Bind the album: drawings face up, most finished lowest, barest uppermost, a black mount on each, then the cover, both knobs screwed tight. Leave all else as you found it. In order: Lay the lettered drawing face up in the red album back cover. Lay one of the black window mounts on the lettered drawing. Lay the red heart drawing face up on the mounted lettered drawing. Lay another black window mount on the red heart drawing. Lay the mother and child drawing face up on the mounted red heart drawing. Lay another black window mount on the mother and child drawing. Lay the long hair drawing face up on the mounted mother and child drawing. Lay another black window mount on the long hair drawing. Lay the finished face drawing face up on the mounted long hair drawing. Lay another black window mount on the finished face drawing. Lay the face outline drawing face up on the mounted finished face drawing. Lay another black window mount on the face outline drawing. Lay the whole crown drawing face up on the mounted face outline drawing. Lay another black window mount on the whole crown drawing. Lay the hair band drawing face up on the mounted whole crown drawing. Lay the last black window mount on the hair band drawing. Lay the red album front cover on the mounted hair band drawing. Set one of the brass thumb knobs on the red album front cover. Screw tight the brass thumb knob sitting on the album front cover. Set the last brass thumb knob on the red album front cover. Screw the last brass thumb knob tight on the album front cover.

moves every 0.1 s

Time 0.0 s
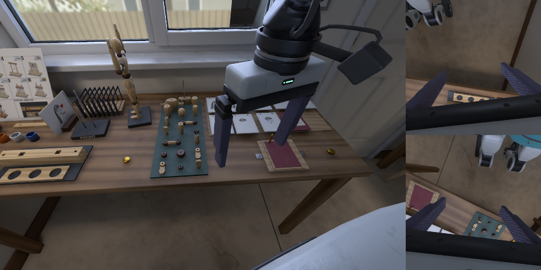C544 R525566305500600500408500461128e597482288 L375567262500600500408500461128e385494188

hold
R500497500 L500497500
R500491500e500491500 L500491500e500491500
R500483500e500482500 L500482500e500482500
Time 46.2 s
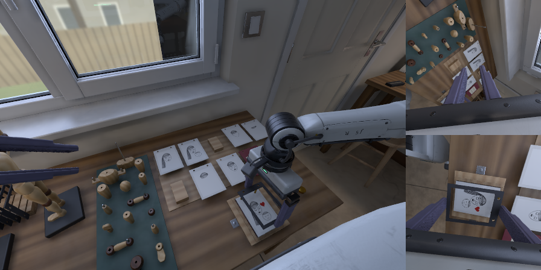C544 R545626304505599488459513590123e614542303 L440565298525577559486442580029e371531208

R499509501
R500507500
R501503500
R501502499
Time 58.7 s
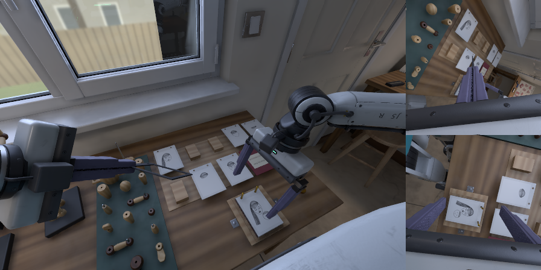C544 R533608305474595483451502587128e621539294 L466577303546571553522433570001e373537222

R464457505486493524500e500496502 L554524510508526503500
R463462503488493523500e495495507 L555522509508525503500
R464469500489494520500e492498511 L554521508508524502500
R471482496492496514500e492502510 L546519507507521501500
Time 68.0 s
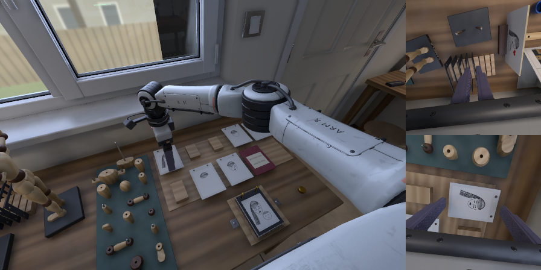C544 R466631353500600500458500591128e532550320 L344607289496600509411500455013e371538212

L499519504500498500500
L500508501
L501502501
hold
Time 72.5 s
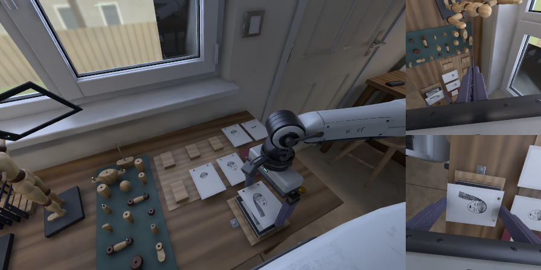C544 R545624304506599489459513590123e614541303 L423536290512581557454454576002e372521205

L539552515506520505500e497515502
L533555515506518504500
L526552514505516503500
L517540510504511502500
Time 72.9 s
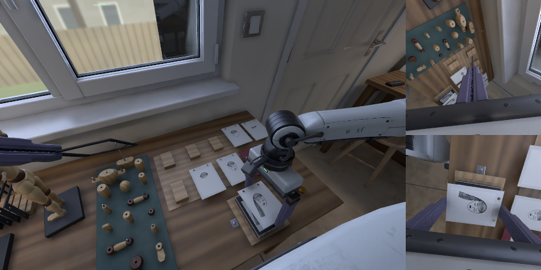C544 R545624304506599489459513590123e614541303 L439560297523577559482444581002e371528207

L510526506502507501500
L504513503
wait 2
L500500500
hold
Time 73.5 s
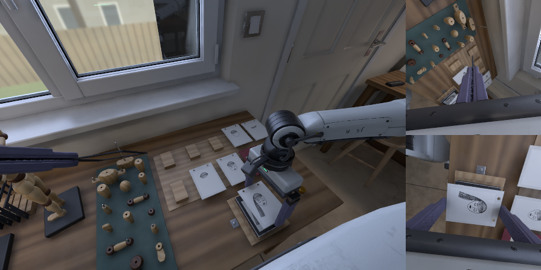C544 R545624304506599489459513590123e614541303 L440565298525577559485443581002e371531208

R500501499
R500503499
R500507500
R500509501
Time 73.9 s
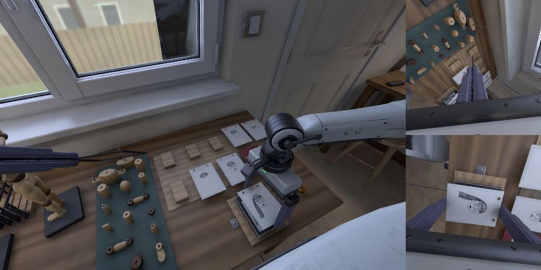C544 R545626304506599489459513590123e614542303 L440565298525577559485443581002e371531208

R500507500
R501504499500501500500
R501502500
R500502500
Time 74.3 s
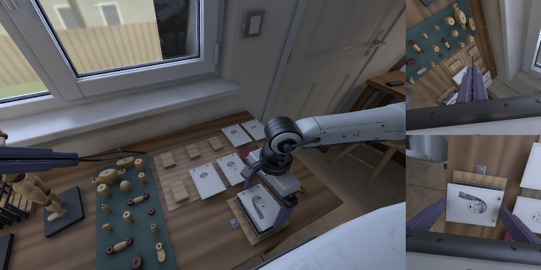C544 R545628304505599489460513591123e614542303 L440565298525577559485443581002e371531208

R500502499
hold
R500500499499500500500
hold
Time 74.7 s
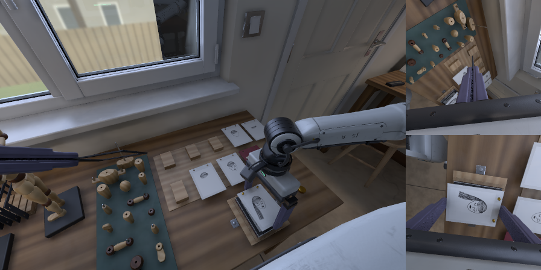C544 R545629304505599488460513591123e614542303 L440565298525577559485443581002e371531208

hold
R501509500504500502500
R500516500507500503500
R500516500508500504500
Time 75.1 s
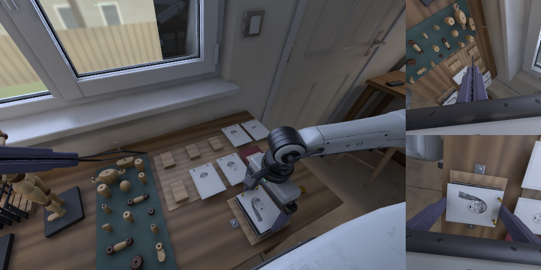C544 R545633304502600495459505591123e615543302 L440565298525577559485443581002e371531208

R500513500506500503510
R500508500504500502500
hold
hold
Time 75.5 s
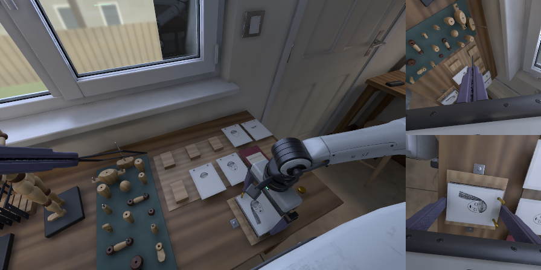C544 R545636304500600500459500591128e616545300 L440565298525577559485443581002e371531208

R499498500 L501501500
R499492500 L506503501501503500500
R498483500499499501500 L513507503502507501500
R492464502496498506500 L527514505505514502500
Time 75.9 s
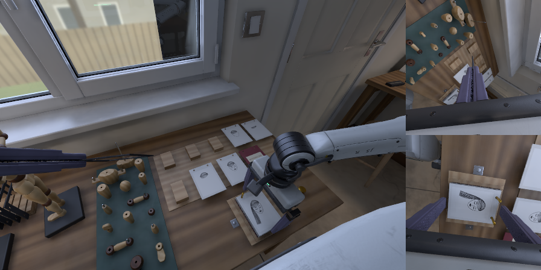C544 R544630304498600499458500591128e617543299 L444567299528576559492441580002e371532209

R483446503493497511500 L541520508507521502500
R474444503490495517500 L549523509507524502500e505510529
R467450504487493521500 L552524510508525502500
R464455505486493523500 L553523510508526502500
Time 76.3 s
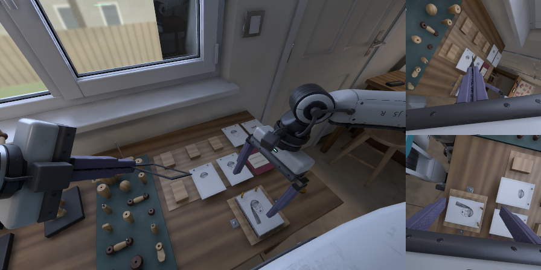C544 R534609305477596485452502588128e622538294 L463576303544571555518433572002e373536222

R463458505487493524500 L554523510508526502500
R464464503488494523500 L555523509508525502500
R466471500489495520500e494499510 L554522509508524502500
R472483496492496513500e492499511 L546518507507521502500
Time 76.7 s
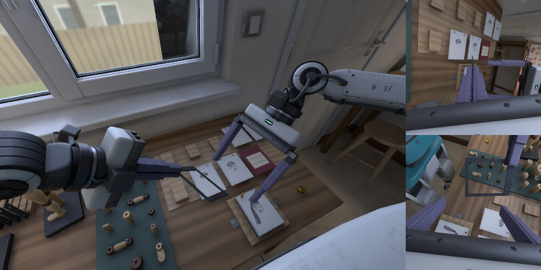C544 R517593306449578463443501582128e620538296 L489587307562567541547427549002e381544240

R478493494496498507500e493500509 L537514506505516502500
R487499494498499504500e496501505 L523509503503510501500
R495501496 L511504502502505500500
R498501498 L504501500
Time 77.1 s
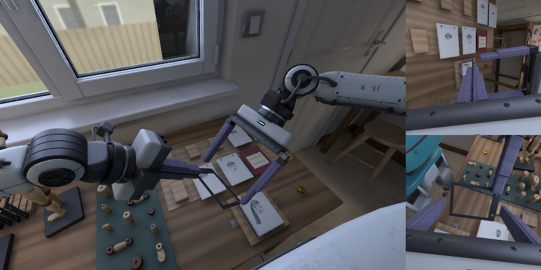C544 R513592304446574460441500581128e617538299 L498591308566567535554426539002e387547249

R499501499 L501500500
hold
hold
R496505498
R492510496
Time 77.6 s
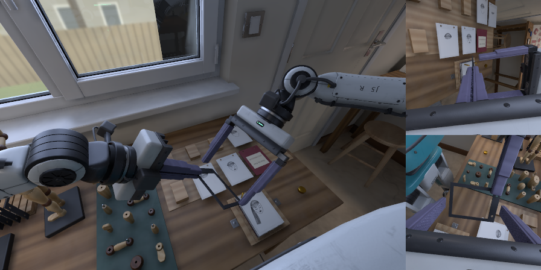C544 R512593304446574460441500581128e617538300 L498591308566567535554426539002e387547249

R492510496
R495507496500500500492
hold
hold
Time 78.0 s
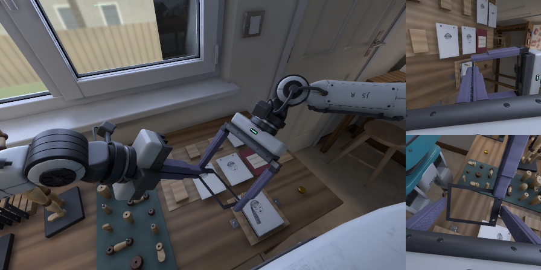C544 R509596302446574460441500581128e616539301 L498590308566567535554426539002e387547249

hold
hold
hold
L500500500500500500528
R500500500500500500496
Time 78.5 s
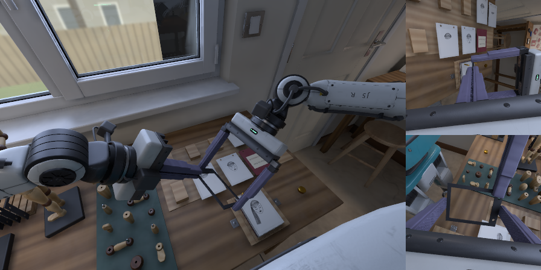C544 R509596302446574461441500581123e616539301 L498590308566566535554426539002e387547249

hold
hold
R501501501 L499499500
R510509503501501497500 L494495497
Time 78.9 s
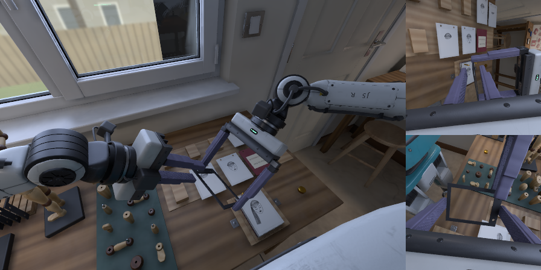C544 R510597302446574461441500581123e616539301 L498590308566567535554426539030e387547249

R521519506503502492500 L486490495499498500500
R533528505506503483500 L470483492497491499500
R543534503509505476500 L455477490495483499500e475482463
R546533501510506472500 L448477490494478498500e476480457
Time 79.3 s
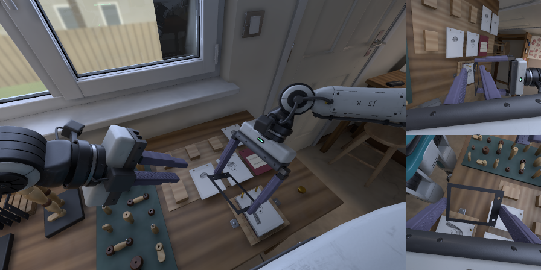C544 R523608304462588470446506584123e618539298 L485583305562567541547427549030e380542238

R545531500510506472500 L447479492492475497500
R541527500510505474500 L447481494491474497500
R535523500508504477500 L448481493491474498500
R525519500506503484500 L449480493492473498500
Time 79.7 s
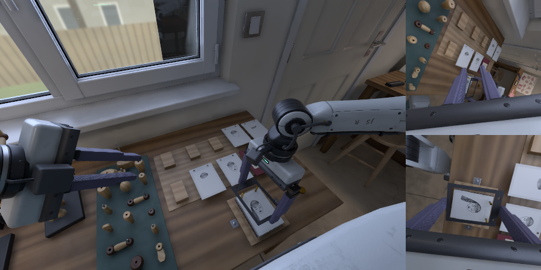C544 R541620304497599485457512589123e616540301 L462575302546571554521433571030e372536220

R515515500504501491500 L451480493492473497500
R507509500502500496500 L456481494492476497500
R502505500500500498500 L463484494493480498500
L476490497495486499500
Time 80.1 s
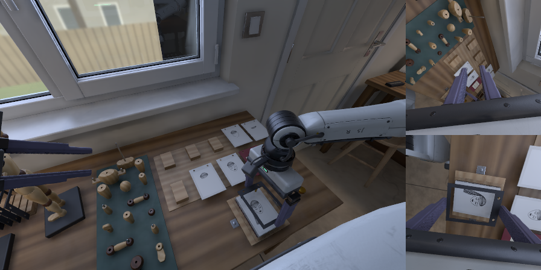C544 R545625304506599488459513590123e614541303 L443567299529575559491441580030e371532208

L488495499498493500500
R500500500 L495498500499497501500
hold
L500500500500500500500
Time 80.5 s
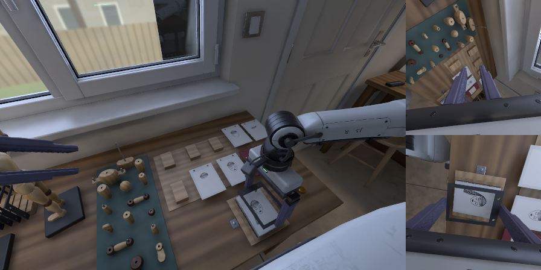C544 R545625304506599488459513590123e614541303 L440565298524577559485443580030e371531208

hold
hold
R500501500
R500503500
R500507500
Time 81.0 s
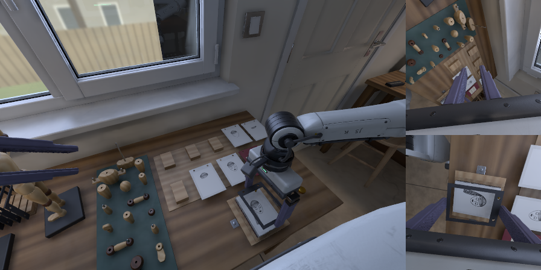C544 R545626304506599488459513590123e614541303 L440565298525577559485442580030e371531208

R500509501
R500507501
R500503500
R500502499
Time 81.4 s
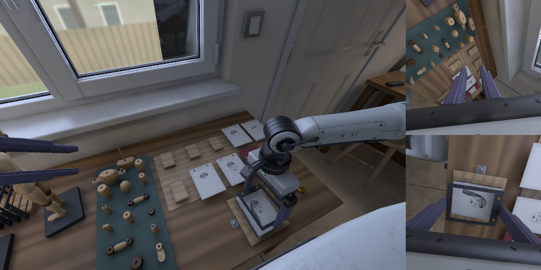C544 R545628304506599488459513590123e613542303 L440565298525577559485442580030e371531207

R501503499
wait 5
R500500499
hold
hold
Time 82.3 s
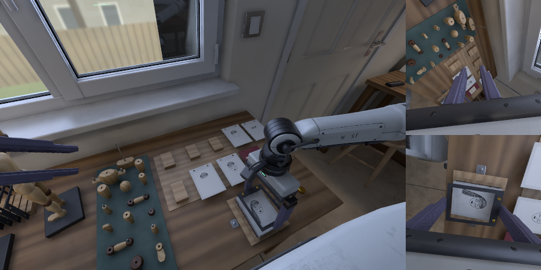C544 R545629304506599488459513590123e613543303 L440565298525577559485442580030e371531207

R500508499504500502500
R500515499508500504500
R501515499508500504500
R500512500505500503510
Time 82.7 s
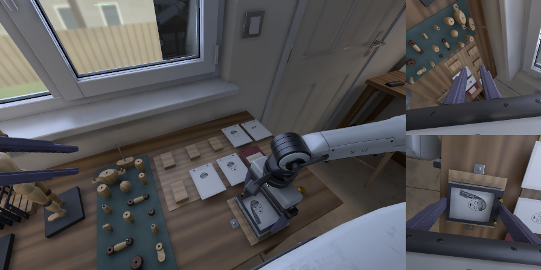C544 R545634304501600498459502591123e616544300 L440565298525577559485442580030e371531208

R500507500502500501500
hold
R500500499
hold
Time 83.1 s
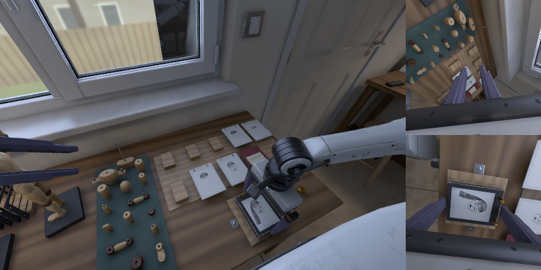C544 R545636304500600500459500591128e617544300 L440565298525577559485442580030e371531208

R500500500
R500499501e499496502 L499500500500500500484
R500493501 L494502500499497499500e500499496
R498485503 L488500501498493498500e500496494
